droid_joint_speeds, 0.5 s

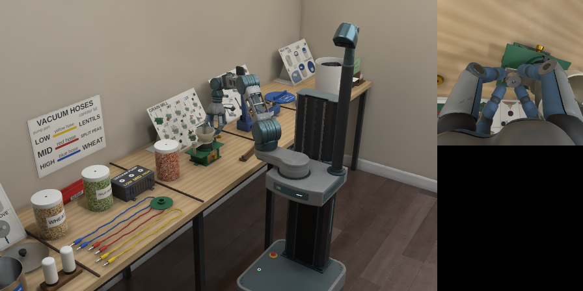R joints 93 26 40 73 -35 74 -58, -78 -575 140, 22 7 -97, 87 -47 16, 29, tips 0 -23 157, 31 0 157, 0 25 158, -24 0 157. Torso joints 580. Base. Camera 1881 920 1280, -71 -54 -45, -60 80 -1

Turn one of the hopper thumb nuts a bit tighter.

[0.00, 0.00, 0.00, 0.00, 0.00, 0.00, 0.00, 0.87, 0.000, 0.015, 0.000, -0.008, 0.000, 0.000, 0.000, 0.000, 0.000, 0.011, 0.000, 0.000, 0.000, 0.000, 0.000, 0.000]
